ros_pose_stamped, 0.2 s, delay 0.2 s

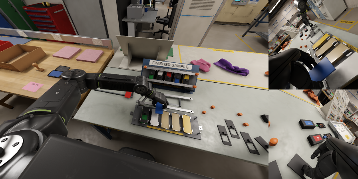R 336 -626 932, 0 1 -100, 49 -87 -1, 14, tips 13 21 104, 13 58 105, 5 37 62, -9 33 56, -18 33 49. L 406 -74 939, 2 -15 -99, -4 99 -15, 35, tips 12 -14 104, 20 -62 105, 5 -62 105, -9 -35 47, -18 -35 43. Base. Camera 126 14 1426, 60 14 -79, 22 -97 0
right_pose: {position: {x: 0.3359, y: -0.6257, z: 0.9325}, orientation: {x: -0.968, y: -0.253, z: -0.002, w: 0.005}}
right_gripper: {position: 0.0136}
right_thumb: {thumb_x: 0.0129, thumb_y: 0.0211, thumb_z: 0.1042}
right_index: {index_x: 0.0127, index_y: 0.0580, index_z: 0.1053}
right_middle: {middle_x: 0.0051, middle_y: 0.0367, middle_z: 0.0623}
right_ring: {ring_x: -0.0085, ring_y: 0.0334, ring_z: 0.0559}
right_little: {little_x: -0.0183, little_y: 0.0331, little_z: 0.0494}
left_pose: {position: {x: 0.4058, y: -0.0745, z: 0.9393}, orientation: {x: -0.021, y: 0.997, z: -0.076, w: 0.010}}
left_gripper: {position: 0.0352}
left_thumb: {thumb_x: 0.0122, thumb_y: -0.0142, thumb_z: 0.1043}
left_index: {index_x: 0.0204, index_y: -0.0619, index_z: 0.1053}
left_middle: {middle_x: 0.0050, middle_y: -0.0622, middle_z: 0.1052}
left_ring: {ring_x: -0.0086, ring_y: -0.0355, ring_z: 0.0471}
left_little: {little_x: -0.0183, little_y: -0.0352, little_z: 0.0425}
base: {forward: 0.0000, left: 0.0000, turn_left: 0.000}

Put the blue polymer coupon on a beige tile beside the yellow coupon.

right_pose: {position: {x: 0.3361, y: -0.6299, z: 0.9314}, orientation: {x: -0.970, y: -0.242, z: 0.000, w: 0.002}}
right_gripper: {position: 0.0134}
right_thumb: {thumb_x: 0.0127, thumb_y: 0.0212, thumb_z: 0.1042}
right_index: {index_x: 0.0120, index_y: 0.0580, index_z: 0.1048}
right_middle: {middle_x: 0.0047, middle_y: 0.0371, middle_z: 0.0617}
right_little: {little_x: -0.0179, little_y: 0.0331, little_z: 0.0492}
left_pose: {position: {x: 0.3542, y: -0.1759, z: 0.9287}, orientation: {x: -0.003, y: 0.996, z: -0.084, w: 0.016}}
left_gripper: {position: 0.0207}
left_thumb: {thumb_x: 0.0134, thumb_y: -0.0301, thumb_z: 0.1013}
left_index: {index_x: 0.0188, index_y: -0.0531, index_z: 0.1033}
left_middle: {middle_x: 0.0047, middle_y: -0.0545, middle_z: 0.1027}
left_ring: {ring_x: -0.0089, ring_y: -0.0358, ring_z: 0.0469}
left_little: {little_x: -0.0181, little_y: -0.0354, little_z: 0.0422}
base: {forward: 0.0000, left: 0.0001, turn_left: 0.000}
